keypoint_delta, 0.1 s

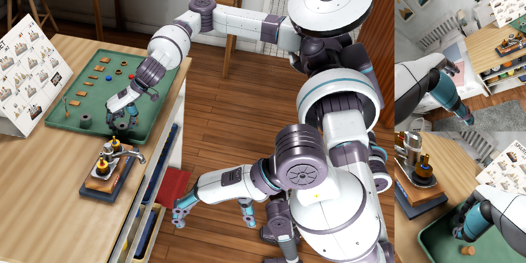R -215 1050 1128, 0 100 1, -98 1 -22, 23, tips 21 28 153, 22 87 155, 9 55 78. L 83 698 488, -1 100 0, 100 1 -6, 119, tips 21 14 152, 30 -130 154, 6 -130 154. Camera 1927, 4 68 73, 100 -6 0

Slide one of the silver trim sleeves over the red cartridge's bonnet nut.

R500493500485500497515500503t500512498i501489498m500499500 L500500500500500500500500500
